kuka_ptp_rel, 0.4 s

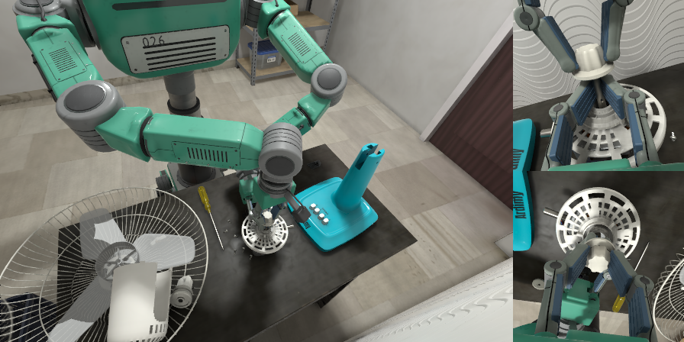R joints 82 -4 98 52 79 92 -122, 601 24 145, -1 0 -100, -5 -100 0, 22. L joints 73 14 60 95 -28 82 121, 598 24 105, 98 -20 1, -20 -98 0, 6. Torso joints 276. Base. Camera 839 -173 649, -56 36 -75, 48 88 6

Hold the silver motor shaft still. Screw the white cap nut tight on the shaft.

R: PTP_REL {A1 -1.41, A2 -0.49, A3 2.91, A4 -0.46, A5 -3.20, A6 1.47, A7 44.58}
R: GRIP(0.2)
L: PTP_REL {A1 -0.06, A2 -0.01, A3 -0.03, A4 -0.10, A5 -0.05, A6 -0.03, A7 0.08}
L: GRIP(0.0)
